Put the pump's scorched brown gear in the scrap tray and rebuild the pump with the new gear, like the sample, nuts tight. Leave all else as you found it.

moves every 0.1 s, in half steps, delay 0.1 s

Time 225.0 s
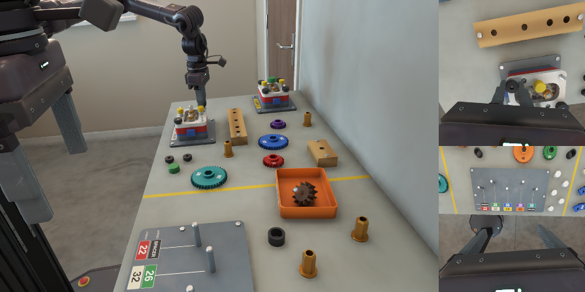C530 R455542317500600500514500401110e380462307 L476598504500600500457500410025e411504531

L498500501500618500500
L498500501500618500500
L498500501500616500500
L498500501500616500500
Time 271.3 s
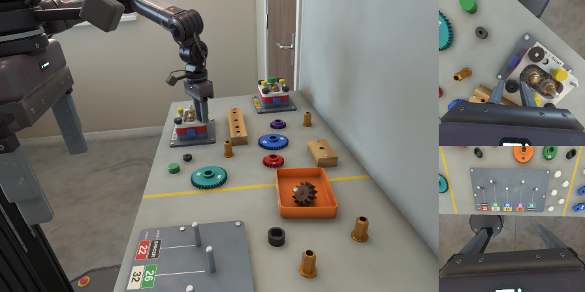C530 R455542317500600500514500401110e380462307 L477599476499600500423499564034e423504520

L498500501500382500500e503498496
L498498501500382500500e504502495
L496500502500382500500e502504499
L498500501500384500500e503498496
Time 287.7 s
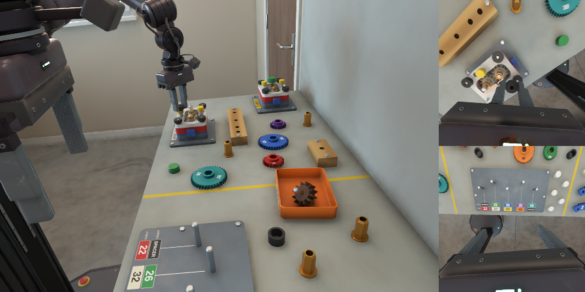C530 R455542318500600500514500401110e380462307 L459588487500600499460499408026e405496533

L484504594502394499500e447524537
L489516569503396501500e466524525
L492526540501404502500e486522512
L497524520500440500500e497514504
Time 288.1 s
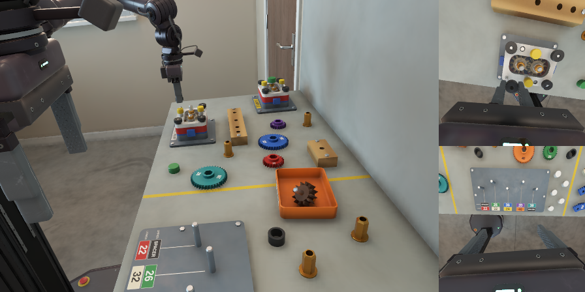C530 R455542318500600500514500401110e380462307 L456591502500600500529500404026e396501539

L497516504
hold
L497500499
hold
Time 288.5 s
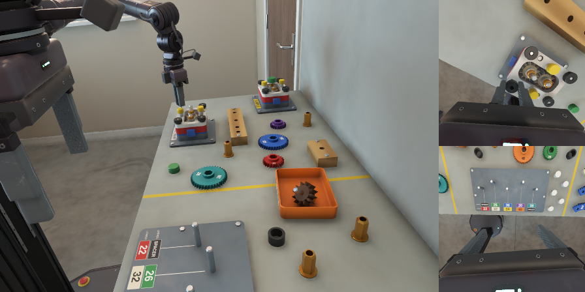C530 R455542318500600500514500401110e380462307 L456594504500600500545500411026e396502540

hold
hold
hold
L499498498
hold
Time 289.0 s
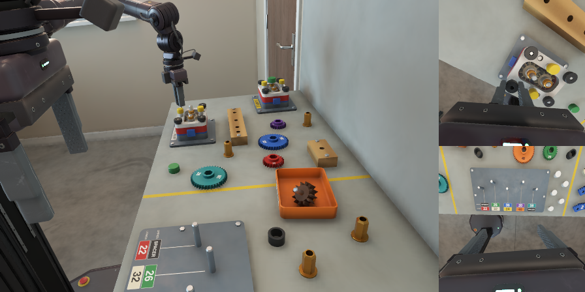C530 R455542318500600500514500401110e380462307 L457594504500600500545500411026e396502540

hold
hold
L497502499
L497504499
L496506500
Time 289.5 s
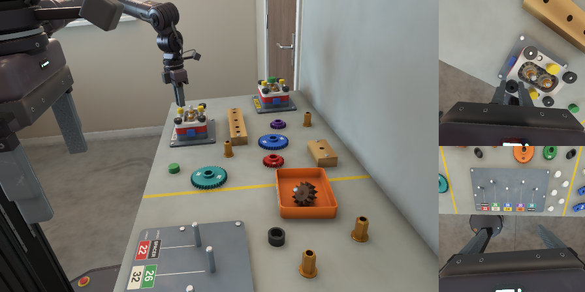C530 R455542318500600500514500401110e380462307 L457595503500600500545500411026e396502540

L496506500
L497510499
L498512501
L498508501
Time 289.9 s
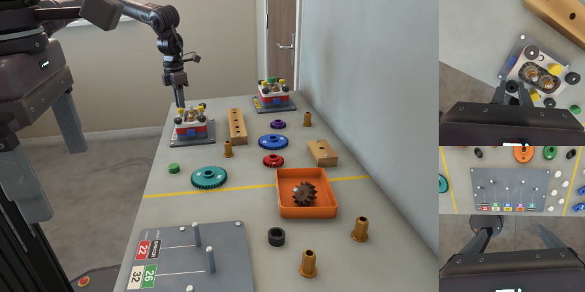C530 R455542318500600500514500401110e380462307 L456597503500600500545500410026e397503540

hold
hold
hold
L498502501500548500500
L498504501500598500500e510488493
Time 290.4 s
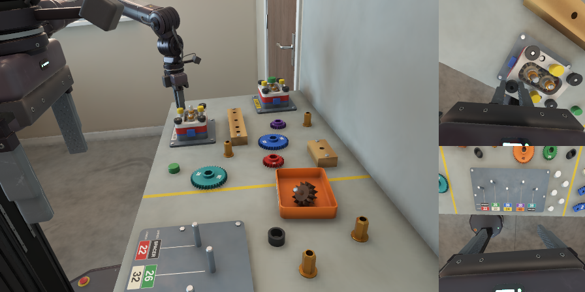C530 R455542318500600500514500401110e380462307 L456598503500600500531500405026e397503540

L498504501500616500500
L497502499500618500500
L498502501500618500500
L498502501500618500500e506486494
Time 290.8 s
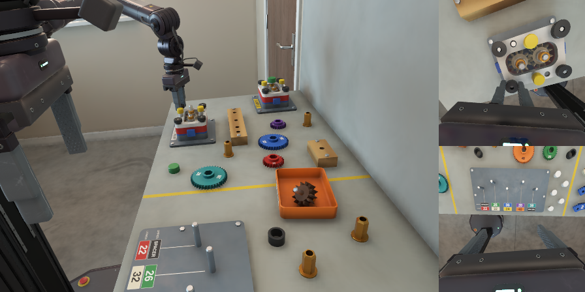C530 R455542318500600500514500401110e380462307 L456598503500600500445499416026e398501539

L498502501500616500500
L498502501500616500500
L498502501500618500500
L498502501500618500500
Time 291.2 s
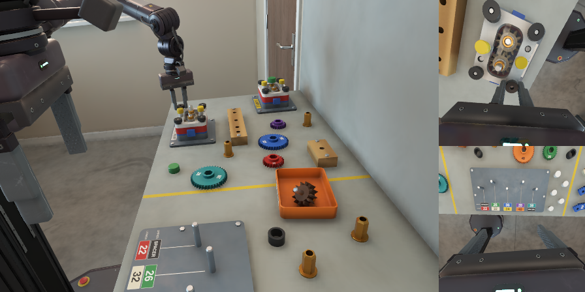C530 R455542317500600500514500401110e380462307 L456598503499600500400499491026e398499538

L498502501500618500500e501504502
L498502501500618500500
L498502501500618500500
L498502501500618500500
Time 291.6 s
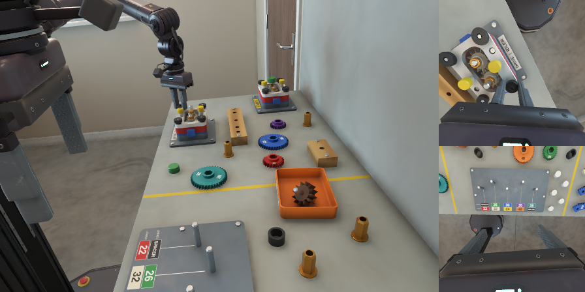C530 R455542318500600500514500401110e380462307 L456598503500600500439500580026e398499538

L498502501500618500500e499508503
L498502501500618500500
L498502501500616500500
L498502501500616500500e501508502
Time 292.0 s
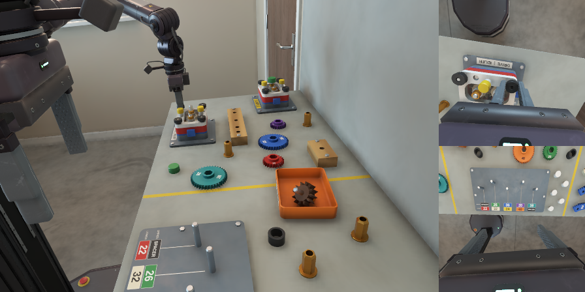C530 R455542318500600500514500401110e380462307 L456598503500600500524500597026e398499538

L500502500500618500500
L500502500500618500500
L500502500500618500500e505502497
L498502501500618500500
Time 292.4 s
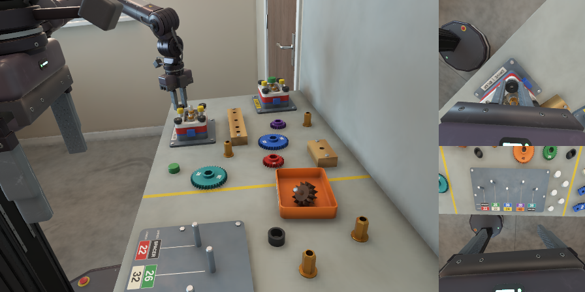C530 R455542318500600500514500401110e380462307 L456598503500600500586500551026e398500538

L498502501500618500500
L498502501500608500510
L498502501500568500508
L497502499500524500500
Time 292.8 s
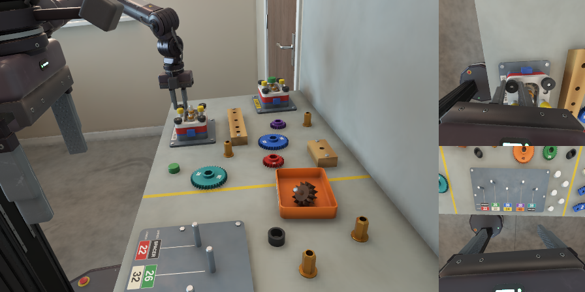C530 R455542317500600500514500401110e380462307 L456598503500600500598500480026e398499538

hold
hold
hold
hold
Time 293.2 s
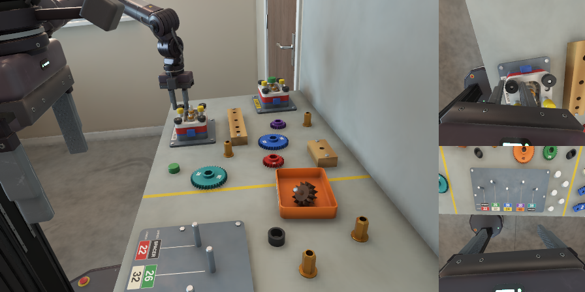C530 R455542318500600500514500401110e380462307 L456599503500600500598500478034e398499538

L498498501
hold
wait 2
L497498499500450500500e505500497
L497498499500400500500
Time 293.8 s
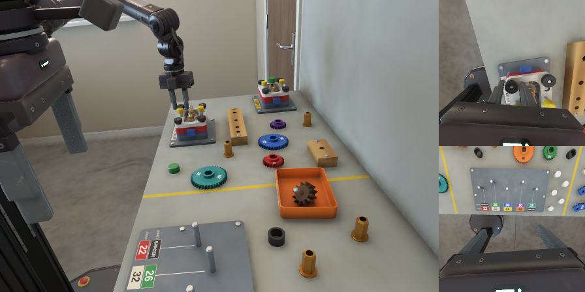C530 R455542318500600500514500401110e380462307 L456598503500600500599500484034e398499538

L497500499500386500500
L498500501500384500500
L498498501500382500500e501510502
L498498501500384500500
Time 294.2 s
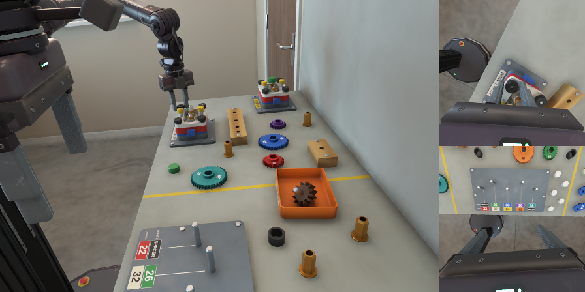C530 R455542318500600500514500401110e380462307 L456598503500600500576500565034e398502539

L498498501502384499500
L498500501502382499500e503508501
L498500501500384500500
L497498499500384500500
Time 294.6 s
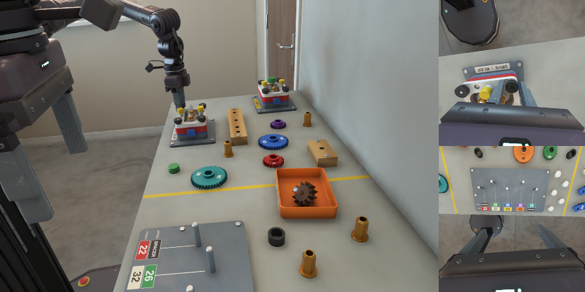C530 R455542318500600500514500401110e380462307 L457598503500600501497499600034e398504539

L496500500500382500500e499508503
L497498499499384498500
L498498501500384500500
L498500501500382500500e505504497
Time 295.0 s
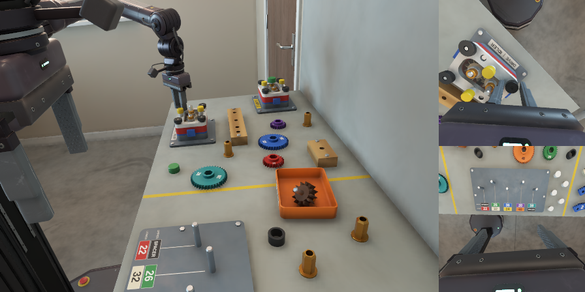C530 R455542318500600500514500401110e380462307 L456598503500600500420500560034e397507540

L498500501500384500500
L497498499500384500500e504496498
L497498499500384500500
L499498498500384500500e505500497
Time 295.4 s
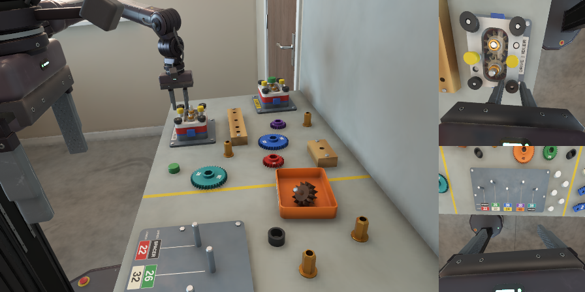C530 R455542318500600500514500401110e380462307 L456598503500600500403500476034e397506540

L498500501500382500500
L498498501500384500500e502496499
L496498502500384500500
L497498499500382500500e504500498
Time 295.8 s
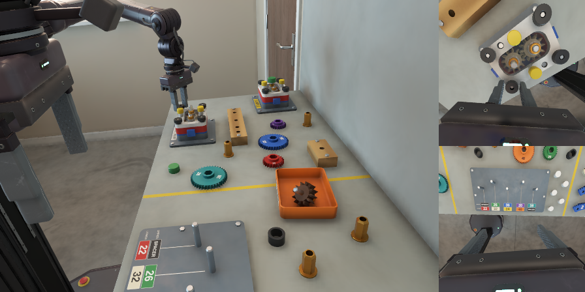C530 R455542318500600500514500401110e380462307 L456598503500600500458500409034e397507540

L497500499500384500500
L500498500500392500483
L498498501500432500500
hold
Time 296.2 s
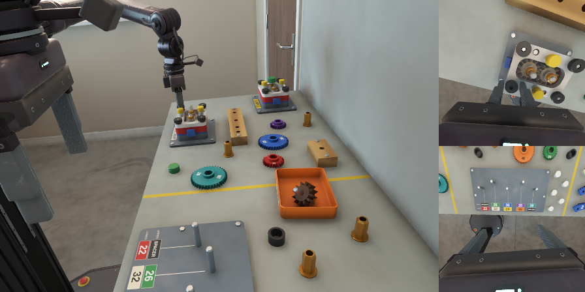C530 R455542318500600500514500401110e380462307 L456598503500600500540500408034e397508540

hold
hold
hold
L497500499500508500500
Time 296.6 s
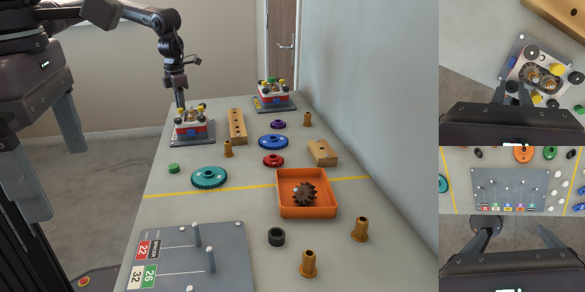C530 R455542318500600500514500401110e380462307 L456598503500600500541500409025e397508540

L497500499500550500500e505492497
L497500499500594500500
L497500499500614500500
L497500499500616500500e506486494
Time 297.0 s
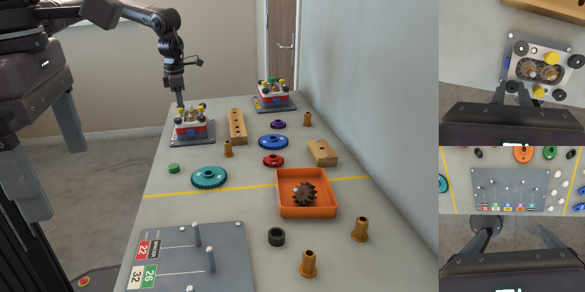C530 R455542318500600500514500401110e380462307 L456598503500600500483500401025e397507540

L497500499500616500500
L498500501500618500500
L498500501500618500500
L498500501500618500500e508486494
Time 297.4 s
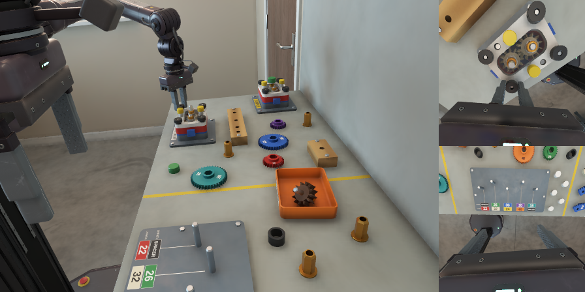C530 R455542318500600500514500401110e380462307 L456598503500600500418500442025e397505540

L498500501500618500500
L498500501500618500500
L498500501500618500500
L498500501500616500500e508484494
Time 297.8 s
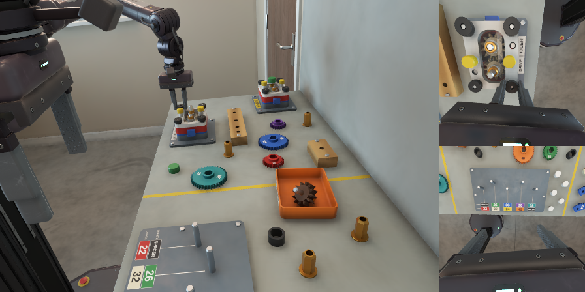C530 R455542317500600500514500401110e380462307 L456598503500600500404500528025e398502539

L498500501500616500500
L498500501500618500500
L498500501500618500500
L498500501500618500500
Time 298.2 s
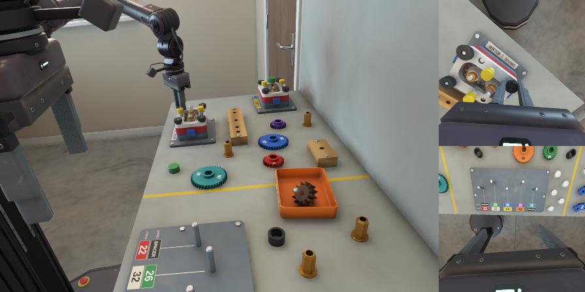C530 R455542318500600500514500401110e380462307 L456598503500600500462500592025e398500538

L500500500500618500500
L500500500500618500500
L500500500500618500500e501508502
L500500500500618500500
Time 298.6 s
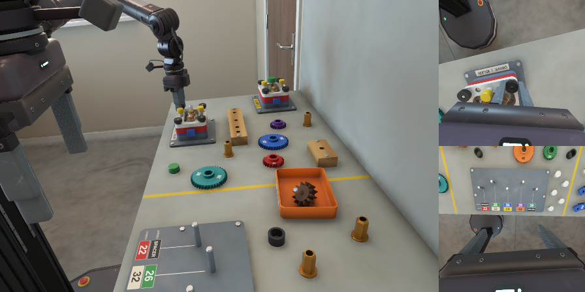C530 R455542318500600500514500401110e380462307 L456598503500600500549500587025e398499538

L500500500500618500500
L500500500500616500500e504500498
L500500500500618500500
L499500498500610500510
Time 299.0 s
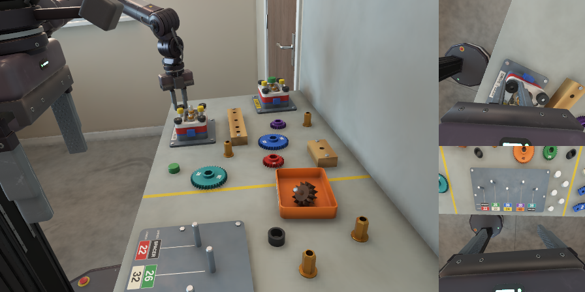C530 R455542318500600500514500401110e380462307 L456598503500600500600500505025e398499538

L497500499499568498509
hold
hold
hold
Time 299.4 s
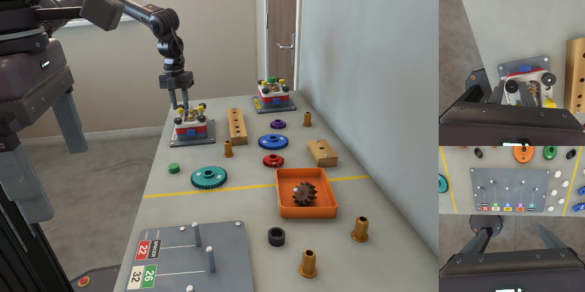C530 R455542318500600500514500401110e380462307 L456599503500600499597500475034e398499538

L498498501
hold
hold
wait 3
L497500499500452500500
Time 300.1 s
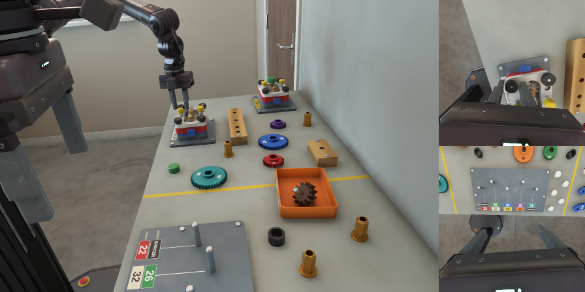C530 R455542318500600500514500401110e380462307 L457598503500600500598500480034e398499538

L497500499500402500500
L498498501500384500500
L498498501500382500500
L498500501500382500500e503508501
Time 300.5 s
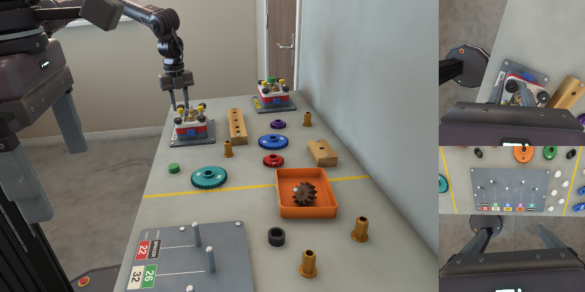C530 R455542318500600500514500401110e380462307 L457598503500600500584500554034e397502539

L496500502500382500500
L498498501500382500500
L498498501500384500500
L497498499500384500500e507504496
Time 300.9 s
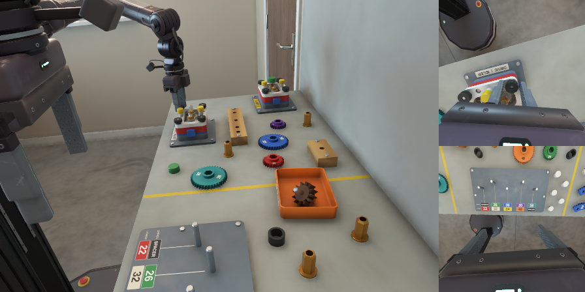C530 R455542318500600500514500401110e380462307 L456598504500600500510500599034e397505540

L497500499500382500500
L497500499500382500500
L498498501500384500500
L498498501500384500500e505504497
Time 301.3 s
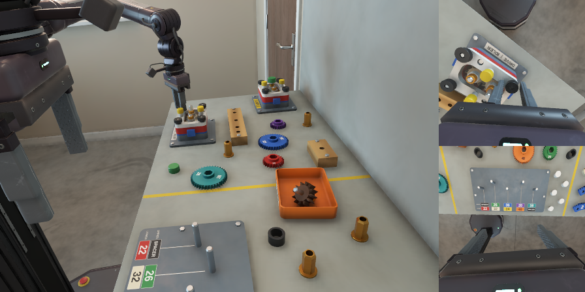C530 R455542318500600500514500401110e380462307 L456598503500600500429500570034e397507540

L498500501500382500500
L497498499500382500500e508494494
L497498499500382500500
L499498498500384500500
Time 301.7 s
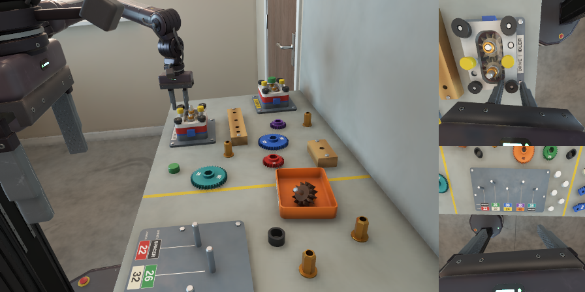C530 R455542318500600500514500401110e380462307 L456598503500600500401500488034e397506540

L498500501500382500500e503508501
L496500502500382500500e504490498
L498500501500382500500
L497498499500382500500e502500499
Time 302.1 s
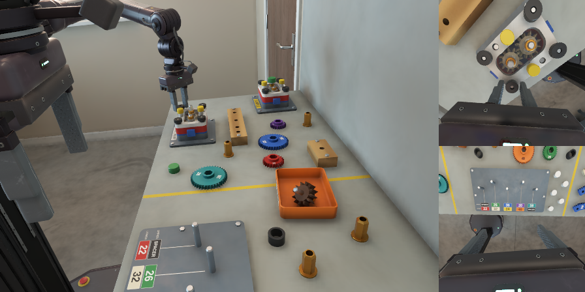C530 R455542318500600500514500401110e380462307 L456599503500600500448500415034e397507540

L497498499500392500483
L498498501500432500500
hold
hold
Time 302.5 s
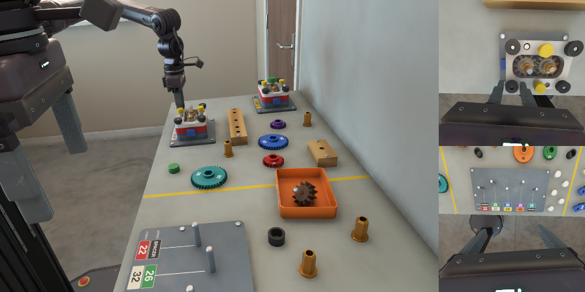C530 R455542318500600500514500401110e380462307 L456598503500600500498500400034e397507540

hold
hold
L498500501500508500500
L497500499500550500500
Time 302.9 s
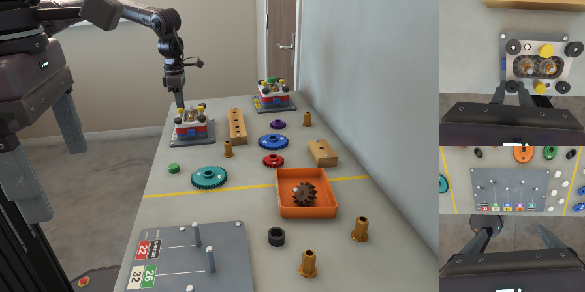C530 R455542318500600500514500401110e380462307 L456598503500600500495500400026e397507540

L497500499500594500500
L498500501500614500500e505490497
L498500501500616500500
L498500501500618500500e508484494
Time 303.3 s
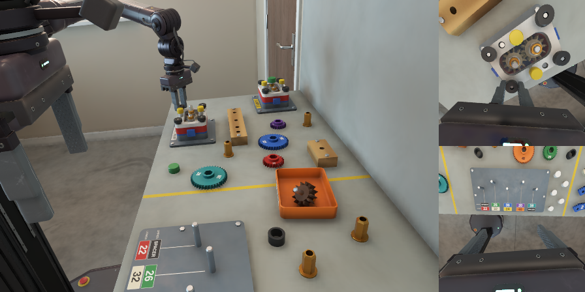C530 R455542318500600500514500401110e380462307 L456599503500600500425500433026e397506540

L498500501500618500500
L498500501500618500500
L498500501500618500500
L498500501500618500500e506486494
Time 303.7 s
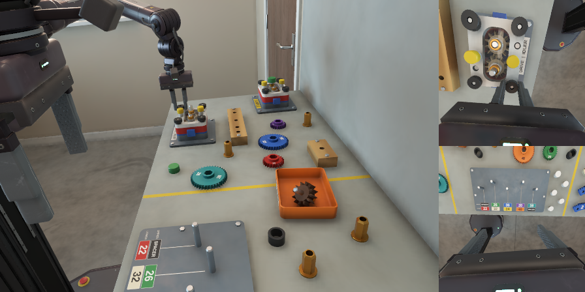C530 R455542318500600500514500401110e380462307 L456599503500600500402500517026e398504539

L498500501500616500500
L498500501500616500500
L498500501500618500500e506486494
L498500501500618500500
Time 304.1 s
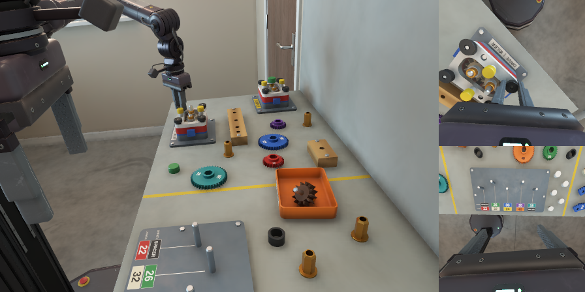C530 R455542318500600500514500401110e380462307 L456599503500600500462500593026e398501538

L498500501500618500500
L498500501500618500500
L498500501500618500500e504500498
L498500501500618500500
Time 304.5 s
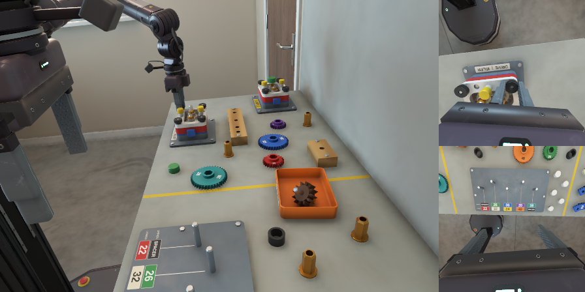C530 R455542318500600500514500401110e380462307 L456599503500600500539500592026e398499538

L500500500500616500500e505504497
L500500500500618500500
L498500501500618500500
L498500501500618500500e505500497
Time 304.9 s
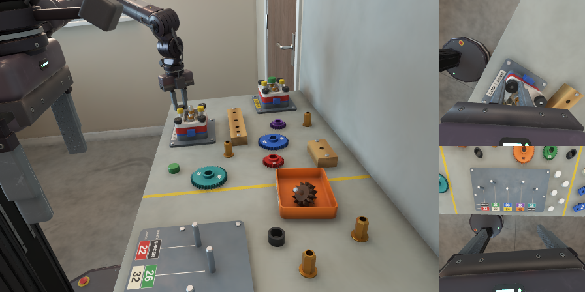C530 R455542318500600500514500401110e380462307 L456599503500600500596500527026e398499538

L498500501500610500510
L498500501500566500508e503508501
L498500501500522500500
L497500499500504500500
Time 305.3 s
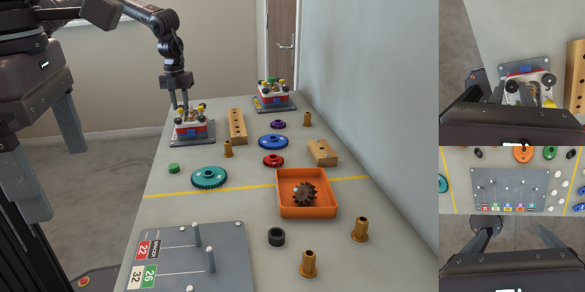C530 R455542318500600500514500401110e380462307 L456599503500600500597500475036e398500538

L497498499
hold
hold
hold
hold
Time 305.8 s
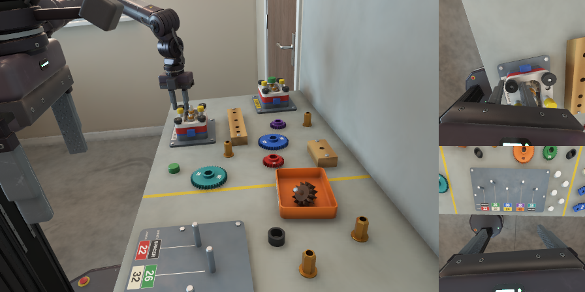C530 R455542318500600500514500401110e380462307 L456599503500600500597500475034e398500538

hold
L498500501500450500500
L498500501500400500500
L498498501500384500500e501508502
L498498501500382500500
